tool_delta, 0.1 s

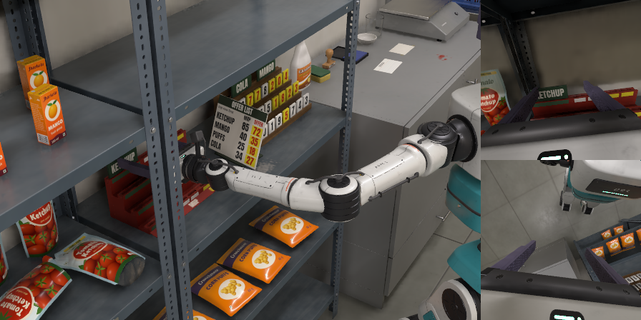R 713 694 1754, 0 100 0, -93 0 -37, 128. L -282 878 1445, -82 8 57, 57 0 82, 116. Base. Camera 1040, -1 53 85, 100 3 0

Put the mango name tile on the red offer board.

R500500500 L513548492500500500500 B500500500
